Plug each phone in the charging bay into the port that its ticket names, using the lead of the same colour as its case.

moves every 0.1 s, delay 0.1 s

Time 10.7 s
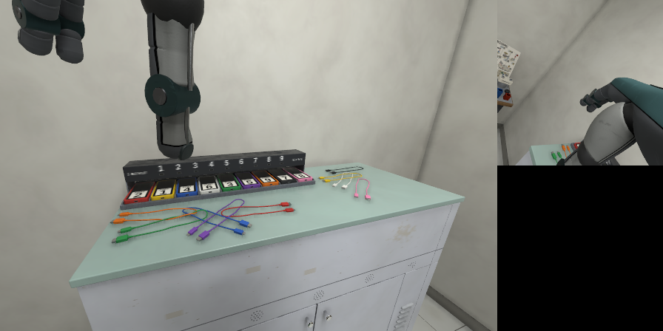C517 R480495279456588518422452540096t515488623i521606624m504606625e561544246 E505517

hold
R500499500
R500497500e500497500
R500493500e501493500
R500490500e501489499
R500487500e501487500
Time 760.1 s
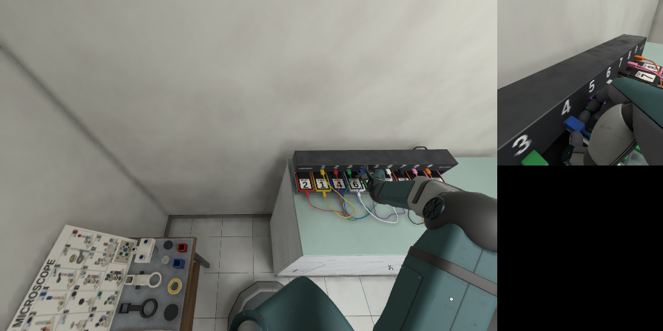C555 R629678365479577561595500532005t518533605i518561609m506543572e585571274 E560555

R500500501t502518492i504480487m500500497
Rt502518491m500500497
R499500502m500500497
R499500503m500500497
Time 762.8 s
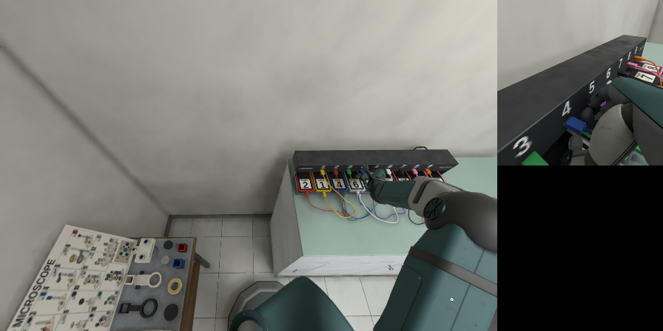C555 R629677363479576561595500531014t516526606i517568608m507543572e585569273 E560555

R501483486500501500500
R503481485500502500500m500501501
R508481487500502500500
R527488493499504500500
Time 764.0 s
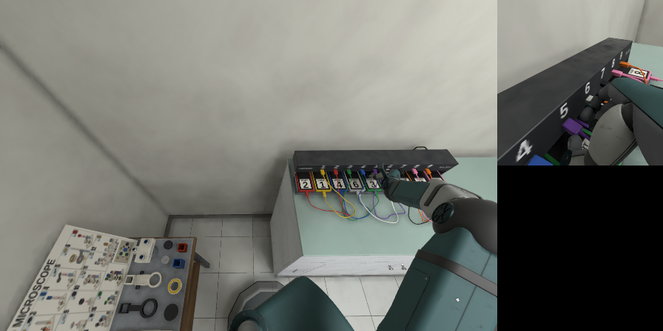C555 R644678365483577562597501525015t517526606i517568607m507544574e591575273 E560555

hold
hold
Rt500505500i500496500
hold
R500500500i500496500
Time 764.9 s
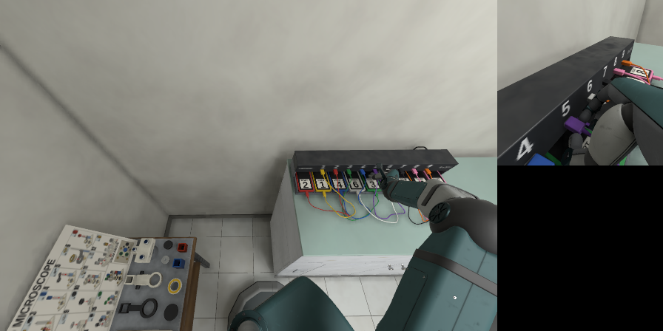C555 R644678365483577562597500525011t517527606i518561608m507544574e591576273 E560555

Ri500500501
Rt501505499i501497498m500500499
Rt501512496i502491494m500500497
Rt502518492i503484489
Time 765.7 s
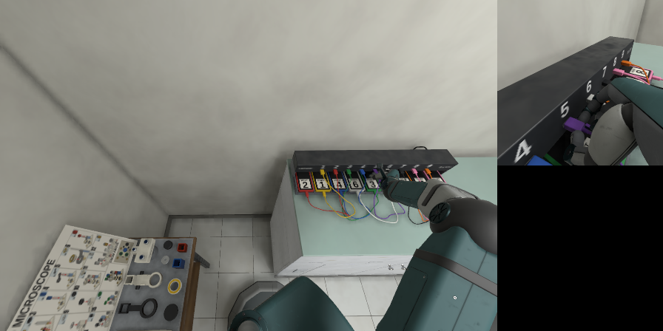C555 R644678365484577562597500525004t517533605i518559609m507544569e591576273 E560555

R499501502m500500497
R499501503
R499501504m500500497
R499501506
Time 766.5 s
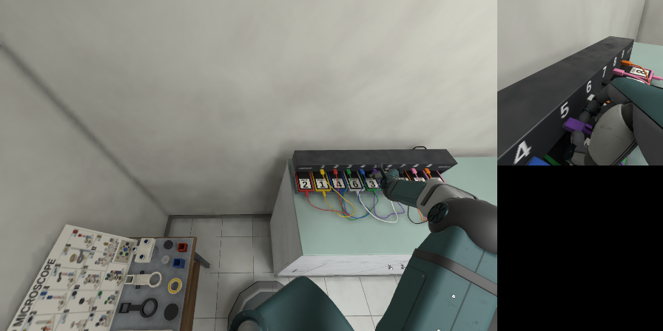C555 R644678366483576562597501525004t517533606i518559608m507545563e591577274 E560555

R498500508
Rt503517490i504481487
hold
R497500508
R495500508500499500500
R494500508
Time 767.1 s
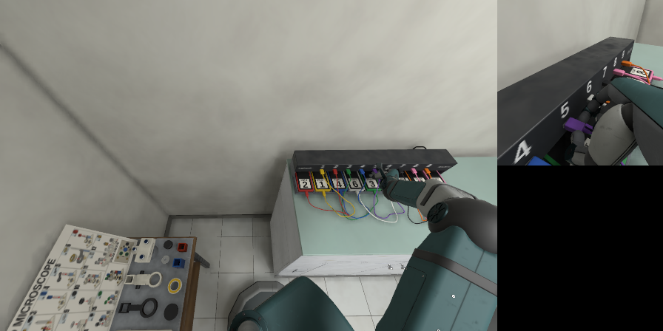C555 R644678366483576563597500525004t516533606i518559608m507545562e591577274 E560555

R494500508
hold
hold
R493500508
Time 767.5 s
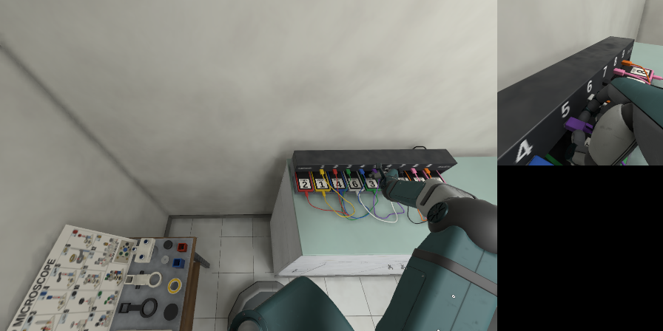C555 R643678366483576563597501525004t516534605i518560608m507545562e590576274 E560555

R492500508499498499500
R491500508
R491500508
R491500508
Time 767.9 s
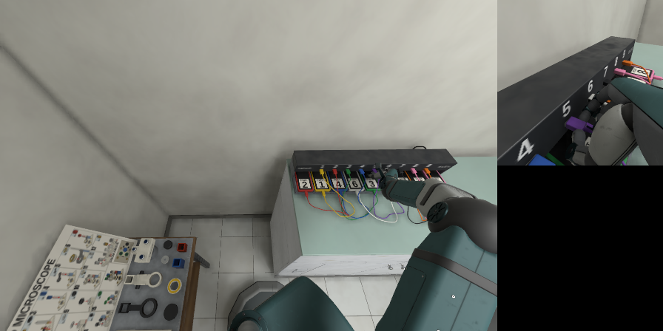C555 R643678366483576562597501526004t516535605i518561609m507545562e590576274 E560555

hold
hold
R493500507t503511494i504481489
R495500507t502509496i503483491
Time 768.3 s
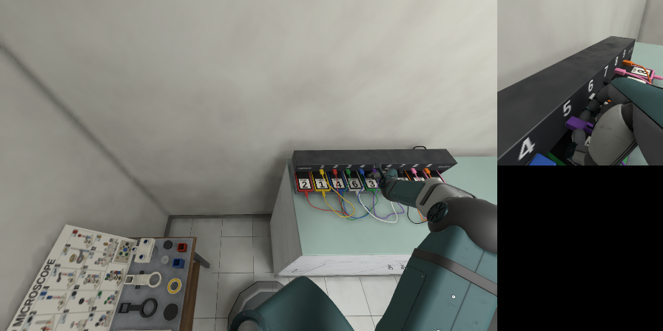C555 R642678366483576562597501526004t517535605i518562609m507545562e590576274 E560555

R496500506t502507497i503485493
R498500506500499499500t502506497i502486493
Rt501505498i500486493
R497500505i501487493
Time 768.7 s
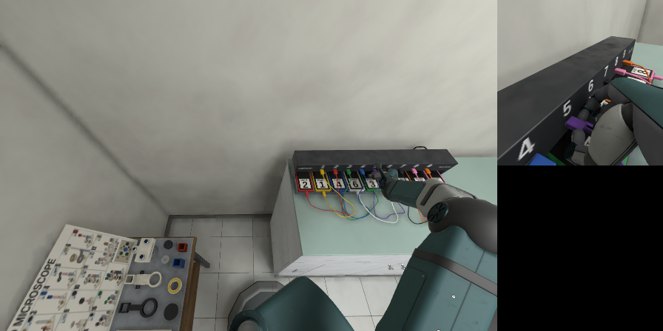C555 R644678366483576562597500526004t517534605i519562609m507545562e591576274 E560555

Rt501504498i501488494
hold
Rt501503499i502490495
Rt501502499i502491496
Rt501501499
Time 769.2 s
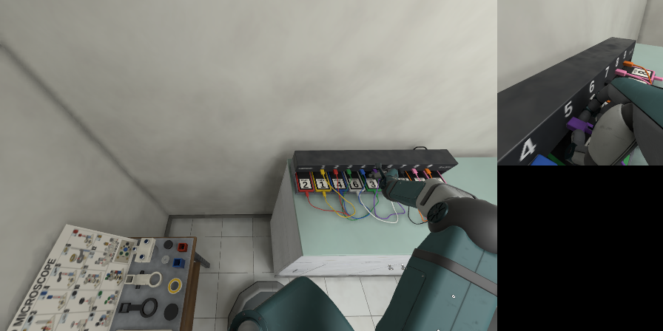C555 R643678366483576562597500526004t517534605i518561609m507545562e591576274 E560555

Ri501492497
R498500505
Rt501500500
Ri501493497
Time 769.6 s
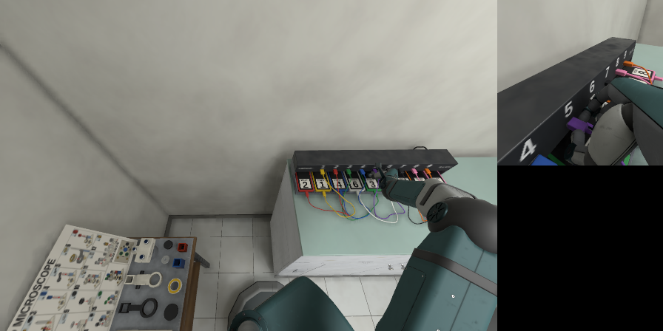C555 R643678367483576562597500526005t517533605i518561609m507545562e591576274 E560555

Rt500500499m500500501
Rt499500500
Ri501494498
R498500501t500501500
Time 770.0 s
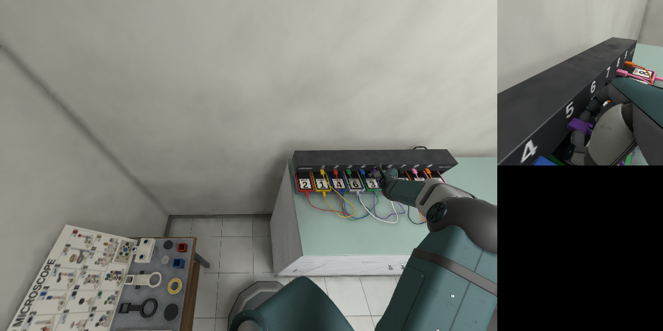C555 R643678367483576562597500526006t517532605i518561609m507545563e591577274 E560555

R498500500i501495498
Rt500500499i500498499
Rt500499500i500501500
Rt500496501i500503500
Rt500495500i500504499
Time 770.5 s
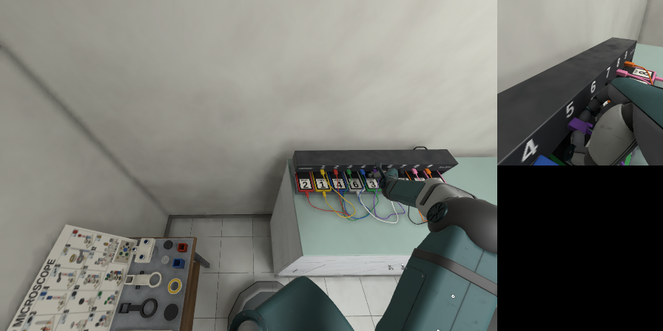C555 R643678366483576562597500526007t517532605i518562609m507545563e591576274 E560555

Rt500498500
hold
Ri499502500m500499502
R500500499t500498500i499503500m500499505
R500497496500501501500t500497501m500499507
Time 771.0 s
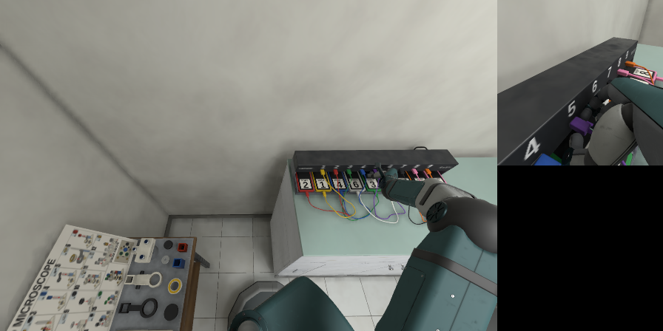C555 R643678367483577562596500526012t517529605i517567608m507544565e591576274 E560555

R500492493m500500506
R500487489500501500500m500500505
R500485487
R500483487500501500500i500499500m500500502
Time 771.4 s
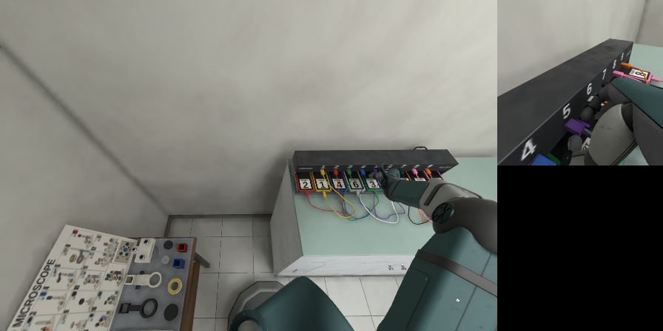C555 R643674363484576562597500525015t517526606i517569608m507544572e590571271 E560555

R496483488
R481489491500498500500m500500501
R466497495500496500500
R467506502500495500500
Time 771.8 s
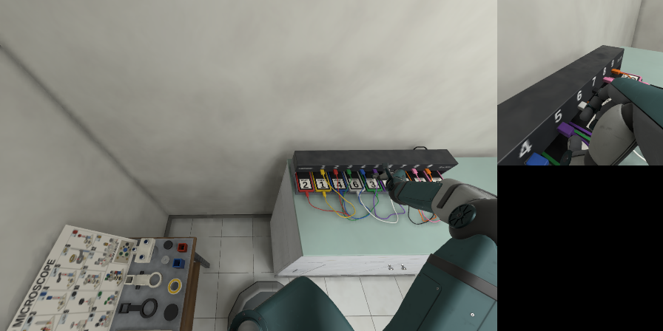C555 R638669359483576562597500526015t517526607i517568608m507544574e586564268 E560555

R478513508500496500500
R489518511
R497518510
R499515508500499500500
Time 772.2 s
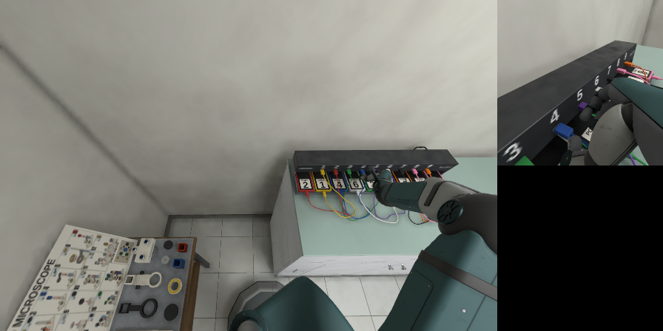C555 R630675361480576562595500530015t517526607i517568608m507544574e585568272 E560555

R499510505
R497505503
R496502501500499500500
R495500501
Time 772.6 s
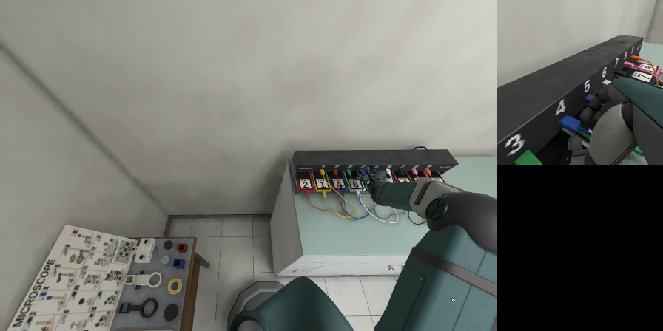C555 R629678363480576561595500531015t517526607i517568608m507544574e586571273 E560555

R495500501
R496500501m499500501
hold
hold
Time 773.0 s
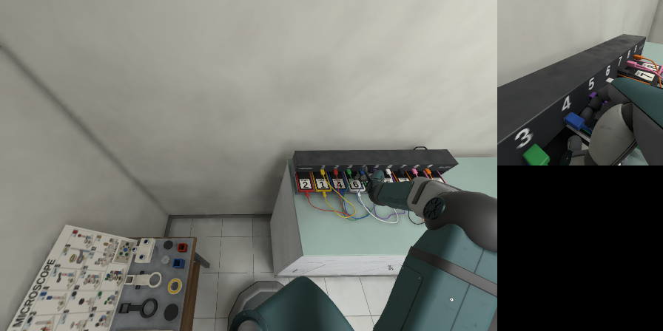C555 R627678364479576561595500532015t517526607i517568608m506544574e585570274 E560555

hold
R501500495
R502500490500501500500
R500500489
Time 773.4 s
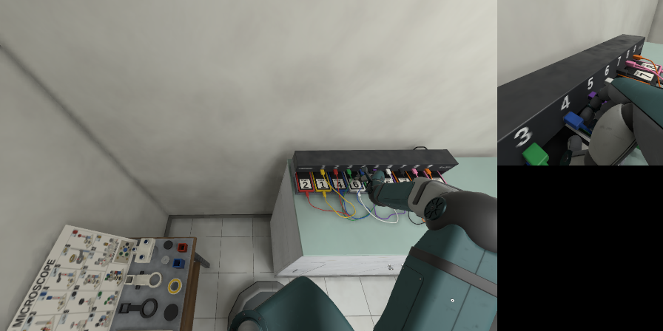C555 R628678362480576561595500532015t517526606i517568608m506544575e585570273 E560555

R497500492
R496500497
R497500502
R499500504
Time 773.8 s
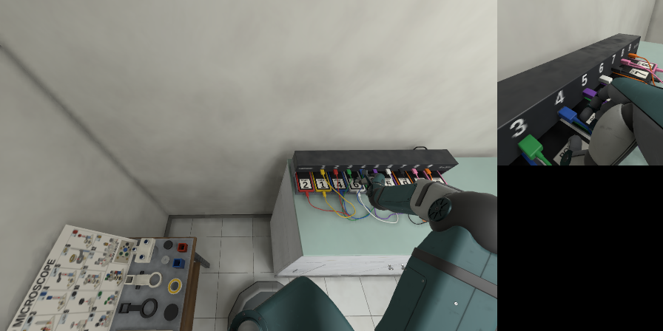C555 R627679360480576561595500532015t517526606i517568608m506544575e585569272 E560555

R500500505
Rm501500500
hold
hold
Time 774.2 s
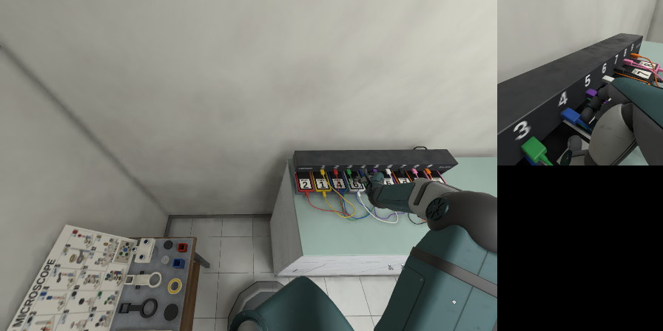C555 R627679361479576561595500532015t517526606i517568608m507543575e585569273 E560555

R499500497i500500499
R499500494m500500499
R498499495
R497499498m499500500
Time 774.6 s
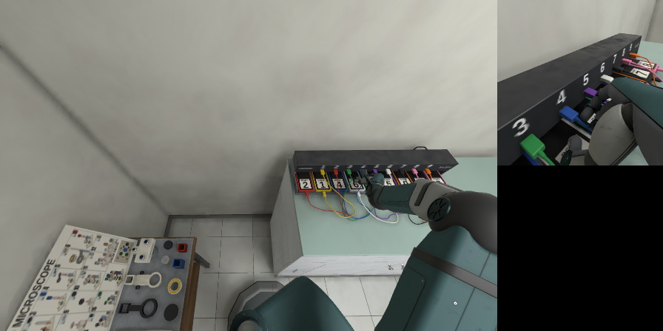C555 R626678360479576562595500532015t517526606i517568607m507544574e585568272 E560555

R498500501499499500500
R499501503
R500501504
R500500504i500500501
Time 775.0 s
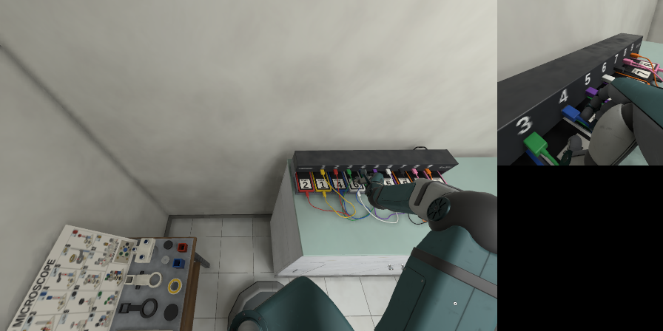C555 R626679361479577561595500532015t517526606i517568607m506543574e584569273 E560555

R500499504
R499499504
Ri500501501
hold
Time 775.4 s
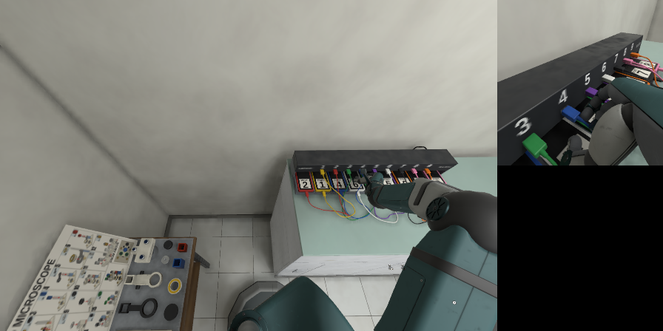C555 R626679361479577561595501532015t517526606i517568607m506543574e584569273 E560555

R499499503
R502495499
R505490495500501500500
R505484490500502500500
R505479486500502500500
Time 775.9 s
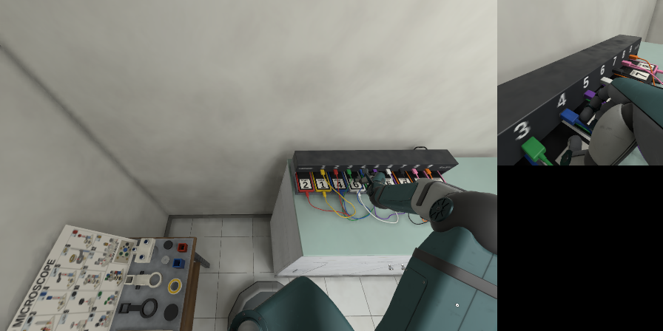C555 R627676359480577561595501531015t517526606i517568608m506543574e584565270 E560555

R513478481500503500500
R524482477500506500500
R537490472500508500500
R547496469500509500500
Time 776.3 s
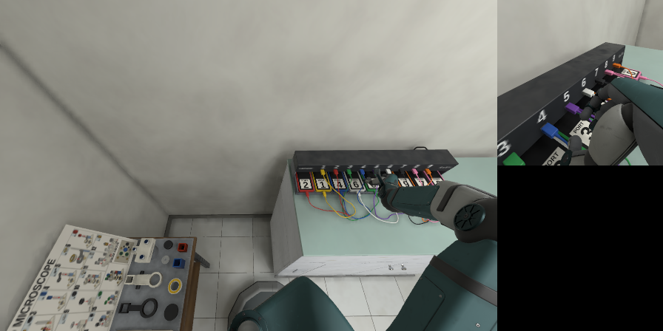C555 R635668351484576563597500525015t517526606i517568608m506543574e586559263 E560555

R551500467500510500500
R552501466500511500500
R552501466500510500500
R553500465500510500500
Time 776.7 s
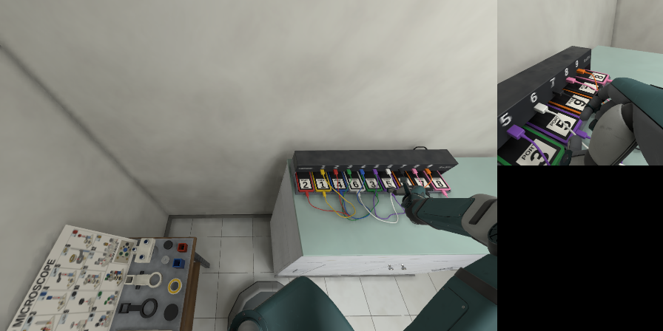C555 R656668337493576564600500510015t517526606i517568608m506543574e594561258 E560555

R553500465500510500500
R553501465500510500500
R553501465500510500500
R553500465500509499500
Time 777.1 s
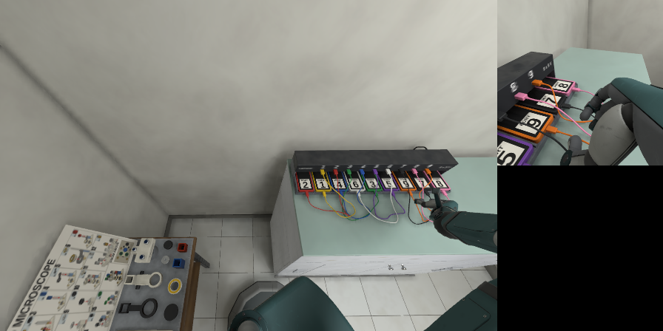C555 R678668323503576564600501495015t517526606i517568608m506543574e603564252 E560555

R552501465500509499500
R552500465500509500500
R552501465500509500500
R552500465500508499500
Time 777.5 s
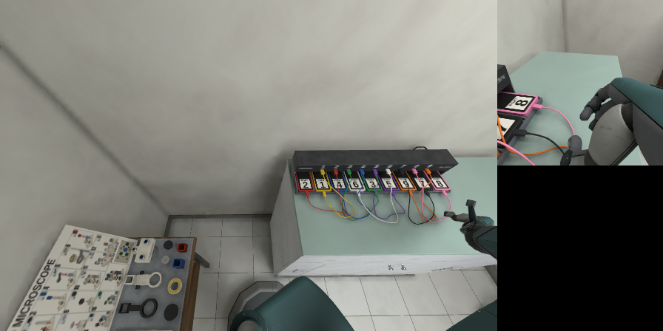C555 R700668310511577563598501482015t517526606i517568608m506543574e611570246 E560555

R552500465500508499500
R552500465500508500500
R552501465500508500500
R550501466500507499500
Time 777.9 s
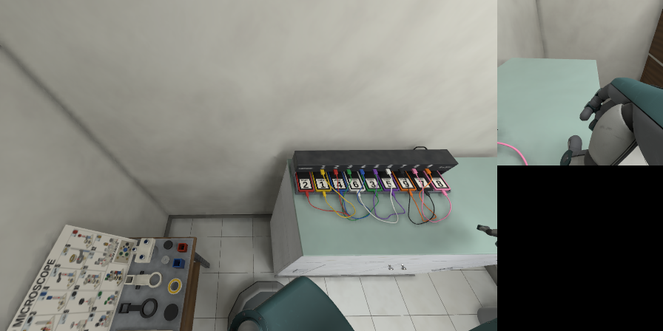C555 R722668296519577561596501470015t517526606i517568608m506543574e620579240 E560555

R541500471500506499500
R530500478500504500500
R516500488
R506499495500501499500
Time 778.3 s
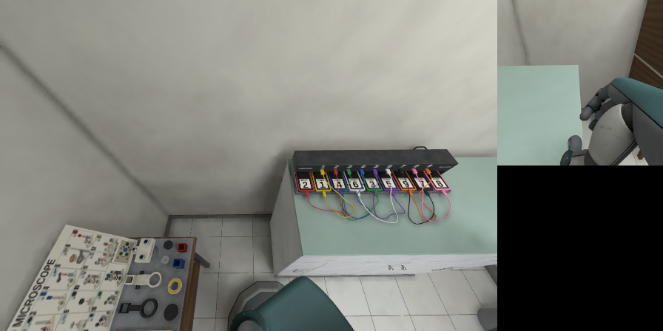C555 R737669285523577560593501463015t517526606i517568608m506544574e624588237 E560555

hold
hold
B500500501
B502500509
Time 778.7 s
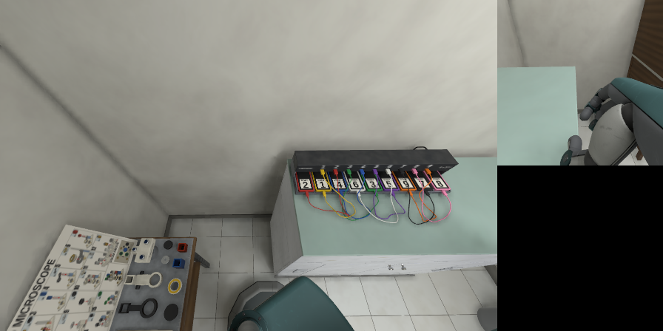C555 R738668285524577560593500463015t517526606i517568608m506544574e625588237 E560555

B504500525
R499501502 B507500543
R499501503 B510501556
B512501565
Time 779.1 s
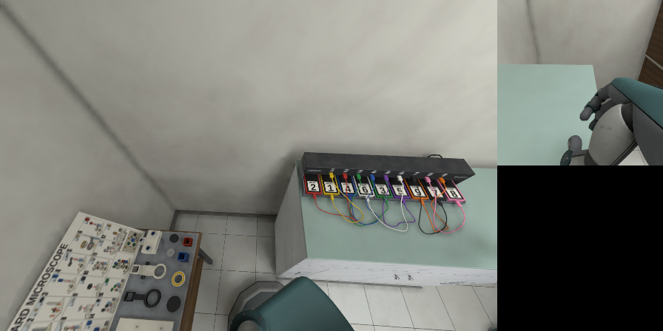C555 R738668285524576560593500463015t517526606i517568608m506544574e625588237 E560555

R500500501 B512501568
R500500500500500500500 B511501566
B510501559
B508500547
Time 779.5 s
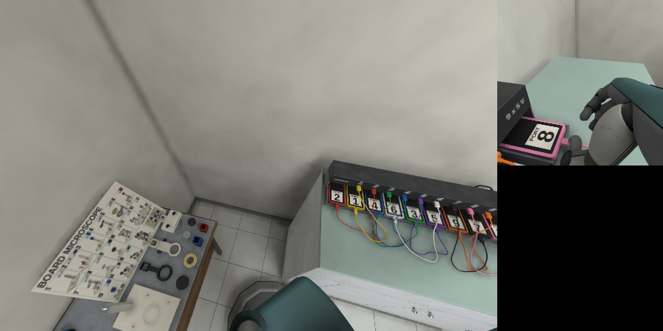C555 R738669285524577560593500463015t517526606i517568608m506544574e625588237 E560555

R500499499 B506500530
R500499498 B503500513
R501499497
hold
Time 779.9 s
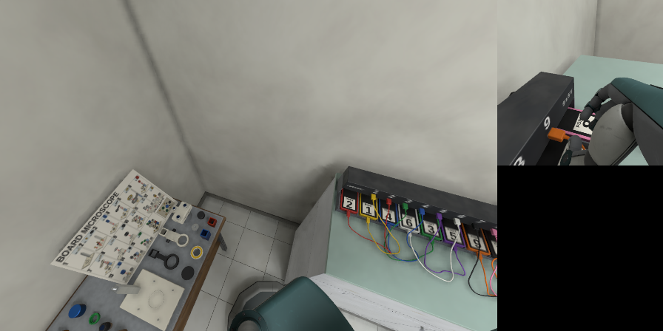C555 R738668285524577560593500463015t517526606i517568608m506544574e625588236 E560555

hold
hold
R500512506
R500523510500499500500
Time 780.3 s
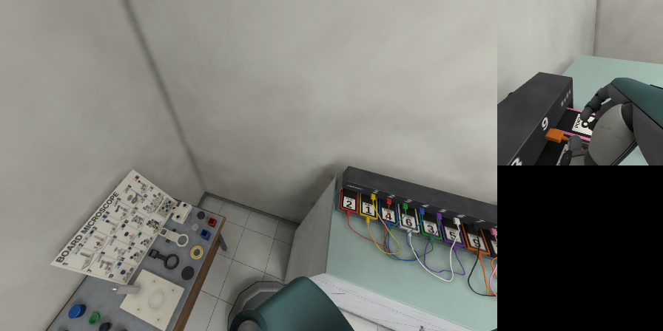C555 R738670286524576560593500463015t517526606i517568608m506544574e625590237 E560555

R501526510500499500500
R501519507500499500500
R499510505
R497503505500499500500
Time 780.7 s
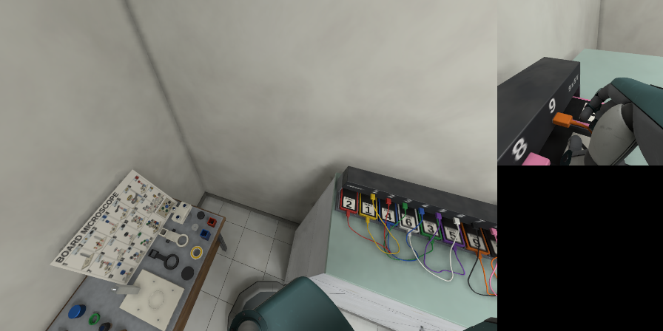C555 R738678289522577560594500465015t517526606i517568608m506543574e626597239 E560555

R498500507
R500500507500499500500t501500500
R502500506
R502501505t502499500
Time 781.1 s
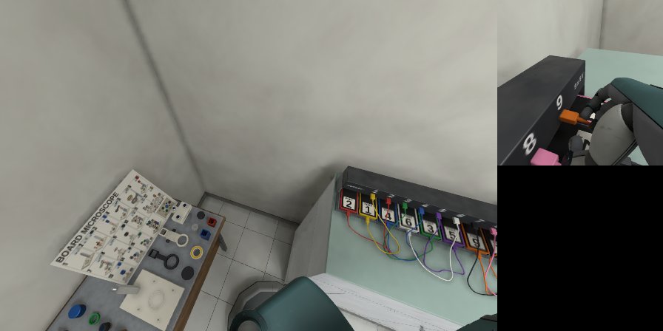C555 R738678292522577560594500466015t516526606i517568608m506543574e626598240 E560555

R501501505m501500500
Rt503499500
R500500504i500499499
Ri500498499
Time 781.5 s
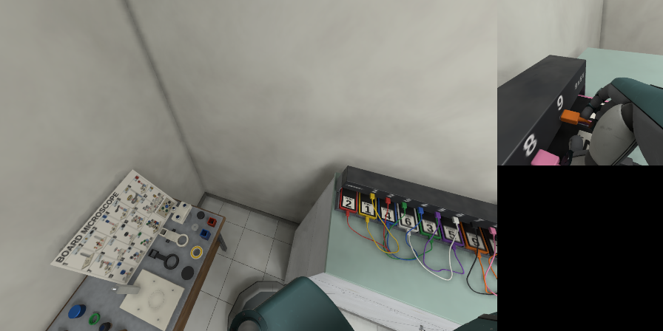C555 R738679292521577561594501466015t516527606i517570608m507544574e626599241 E560555

Rt503498501
hold
Rt503497501i500497500
Rm499500500
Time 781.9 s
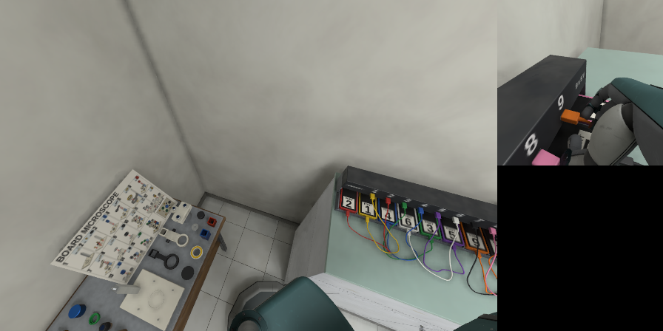C555 R738679292521576561594501466015t518526606i517569607m507544574e626599241 E560555

Ri500497501
R501498503
R502495499t500498500
R502490494499501499500
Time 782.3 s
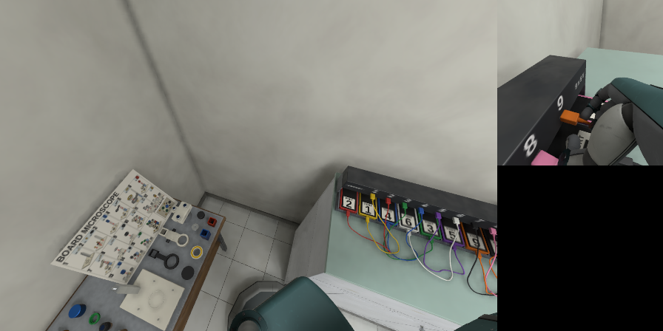C555 R738678291522577561594501465016t519525607i517567608m506543574e626598240 E560555

R501483488t498500500
R497478484500502500500t498501500i500500499
R487475482i500501500
R475477482500501500500t499494500i499508500
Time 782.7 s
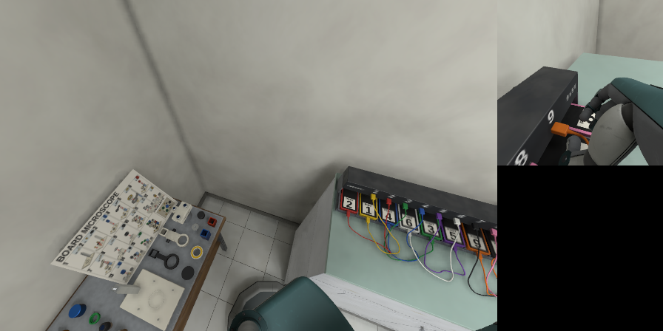C555 R737670285524576560593500463015t517525607i517567608m506543574e624587237 E560555

R460482481t498487507i498518510
R449486479t499483514i498521517
R445488479500500501500t500482516
R444489479t500489510
